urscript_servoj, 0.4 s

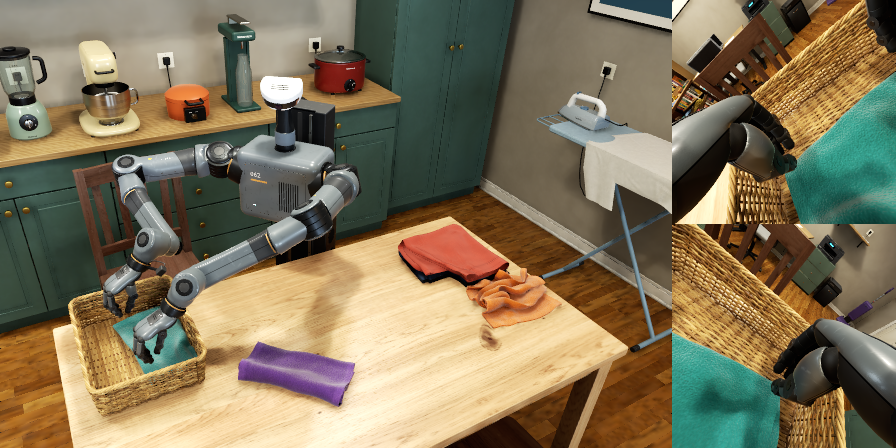R joints 62 71 -75 117 41 -84 105, 597 -254 849, 3 -3 -100, 79 -61 5, 7, tips 17 35 124, 24 58 125, 6 58 125, -14 59 121. L joints 96 28 -105 74 80 -29 41, 696 -82 846, 4 -2 -100, -78 62 -5, 7, tips 17 -35 124, 25 -58 125, 6 -58 125, -14 -58 121. Torso joints 557. Base. Camera 1531 722 1915, -80 -29 -53, -36 93 3
servoj([1.0751, 1.2419, -1.3098, 2.0489, 0.7077, -1.4582, 1.8391]) # right
rq_move(237) # right
set_thumb([0.017, 0.035, 0.124]) # right
set_index([0.024, 0.058, 0.125]) # right
set_middle([0.006, 0.058, 0.125]) # right
set_ring([-0.014, 0.059, 0.121]) # right
servoj([1.6810, 0.4883, -1.8316, 1.2974, 1.4040, -0.5046, 0.7182]) # left
rq_move(237) # left
set_thumb([0.017, -0.035, 0.124]) # left
set_index([0.025, -0.058, 0.125]) # left
set_middle([0.006, -0.058, 0.125]) # left
set_ring([-0.014, -0.058, 0.121]) # left
set_torso([0.557])
set_base([0.000, 0.000, 0.0000])

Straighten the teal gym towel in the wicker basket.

servoj([1.0586, 1.1954, -1.3724, 1.9656, 0.6244, -1.4002, 1.8664]) # right
rq_move(255) # right
set_thumb([0.019, 0.049, 0.119]) # right
set_index([0.024, 0.049, 0.122]) # right
set_middle([0.006, 0.053, 0.123]) # right
set_ring([-0.014, 0.058, 0.121]) # right
servoj([1.6182, 0.4263, -1.8483, 1.2117, 1.3286, -0.4437, 0.7560]) # left
rq_move(252) # left
set_thumb([0.017, -0.037, 0.123]) # left
set_index([0.025, -0.055, 0.124]) # left
set_middle([0.006, -0.056, 0.125]) # left
set_ring([-0.013, -0.058, 0.120]) # left
set_base([0.000, 0.000, 0.0001])
